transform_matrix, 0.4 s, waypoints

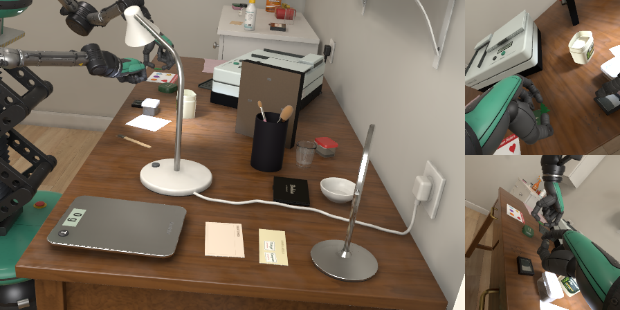R 459 -80 64, 23 42 -88, 41 78 47, 0, tips 33 78 95, 29 110 121, 5 40 64, -10 37 59, -22 38 55. L 513 73 84, -2 -7 -100, -99 13 1, 12, tips 17 -27 107, 18 -64 108, 7 -44 66, -10 -41 59, -21 -41 53. Base. Camera 703 -1548 529, 4 91 -41, 100 0 9
right matrix: -0.885 0.407 0.225 0.459 0.465 0.781 0.417 -0.080 -0.007 0.474 -0.881 0.064; gripper: 0.000; thumb: 0.033 0.078 0.095; index: 0.029 0.110 0.121; middle: 0.005 0.040 0.064; ring: -0.010 0.037 0.059; little: -0.022 0.038 0.055
left matrix: -0.125 -0.992 -0.024 0.513 -0.989 0.126 -0.074 0.073 0.076 0.014 -0.997 0.084; gripper: 0.012; thumb: 0.017 -0.027 0.107; index: 0.018 -0.064 0.108; middle: 0.007 -0.044 0.066; ring: -0.010 -0.041 0.059; little: -0.021 -0.041 0.053
base: 0.000 0.000 0.000

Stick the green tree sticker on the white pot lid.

right matrix: -0.889 0.396 0.228 0.464 0.457 0.774 0.438 -0.172 -0.003 0.494 -0.869 0.053; index: 0.029 0.109 0.121
left matrix: -0.136 -0.990 -0.025 0.511 -0.988 0.138 -0.072 -0.006 0.075 0.015 -0.997 0.086; gripper: 0.000; thumb: 0.017 -0.028 0.105; index: 0.018 -0.059 0.106
